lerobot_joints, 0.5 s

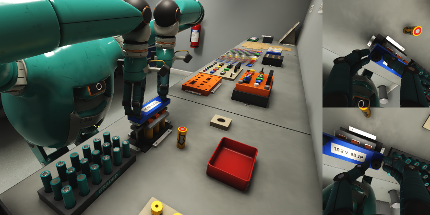R joints 134 58 -74 116 -65 92 -23, 392 -59 128, 0 0 -100, 38 -93 0, 30, tips 0 -24 145, 12 23 146, -12 23 146. L joints 138 62 -80 119 -63 88 27, 394 79 128, 0 -1 -100, 52 -85 1, 29, tips 0 24 145, 12 -22 146, -12 -23 147. Torso joints 370. Base. Camera 680 -427 383, -44 76 -47, 86 52 4
{"right_j1.pos": 133.8, "right_j2.pos": 57.8, "right_j3.pos": -74.2, "right_j4.pos": 116.4, "right_j5.pos": -65.2, "right_j6.pos": 91.9, "right_j7.pos": -22.6, "right_grip.pos": 24, "right_thumb_x.pos": 0.0, "right_thumb_y.pos": -24.0, "right_thumb_z.pos": 145.3, "right_index_x.pos": 11.5, "right_index_y.pos": 23.2, "right_index_z.pos": 146.3, "right_middle_x.pos": -11.5, "right_middle_y.pos": 22.5, "right_middle_z.pos": 145.9, "left_j1.pos": 138.1, "left_j2.pos": 62.3, "left_j3.pos": -80.5, "left_j4.pos": 118.5, "left_j5.pos": -63.3, "left_j6.pos": 88.1, "left_j7.pos": 27.3, "left_grip.pos": 23, "left_thumb_x.pos": 0.0, "left_thumb_y.pos": 23.9, "left_thumb_z.pos": 145.1, "left_index_x.pos": 11.5, "left_index_y.pos": -22.4, "left_index_z.pos": 146.1, "left_middle_x.pos": -11.5, "left_middle_y.pos": -22.7, "left_middle_z.pos": 146.7, "t1.pos": 370.0, "forward.pos": 0.0, "left.pos": 0.0, "turn_left.pos": 0.0}

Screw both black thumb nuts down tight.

{"right_j1.pos": 127.0, "right_j2.pos": 55.8, "right_j3.pos": -65.5, "right_j4.pos": 116.3, "right_j5.pos": -67.9, "right_j6.pos": 97.8, "right_j7.pos": -88.6, "right_grip.pos": 23, "right_thumb_x.pos": 0.0, "right_thumb_y.pos": -23.7, "right_thumb_z.pos": 145.3, "right_index_x.pos": 11.5, "right_index_y.pos": 22.5, "right_index_z.pos": 146.2, "right_middle_x.pos": -11.5, "right_middle_y.pos": 22.1, "right_middle_z.pos": 145.8, "left_j1.pos": 145.8, "left_j2.pos": 63.0, "left_j3.pos": -90.0, "left_j4.pos": 118.7, "left_j5.pos": -60.5, "left_j6.pos": 82.6, "left_j7.pos": 92.4, "left_grip.pos": 24, "left_thumb_x.pos": 0.0, "left_thumb_y.pos": 23.9, "left_thumb_z.pos": 145.3, "left_index_x.pos": 11.5, "left_index_y.pos": -22.8, "left_index_z.pos": 146.2, "left_middle_x.pos": -11.5, "left_middle_y.pos": -23.0, "left_middle_z.pos": 146.8, "t1.pos": 369.7, "forward.pos": -0.2, "left.pos": 0.2, "turn_left.pos": 0.0}
